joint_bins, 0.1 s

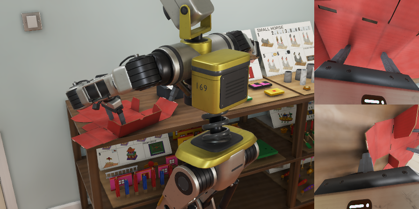R joints 50 64 -66 100 90 -60 26, 439 -253 54, 14 43 -89, -5 90 43, 0. L joints 64 19 -81 71 76 -71 -41, 498 32 17, 0 -25 -97, 100 -1 0, 90. Torso joints 392. Base. Camera -781 866 718, 71 -59 -38, -66 -75 -4

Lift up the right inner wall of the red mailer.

127 127 129 129 129 130 129 1 128 128 128 129 128 128 129 209 128 128 128 128
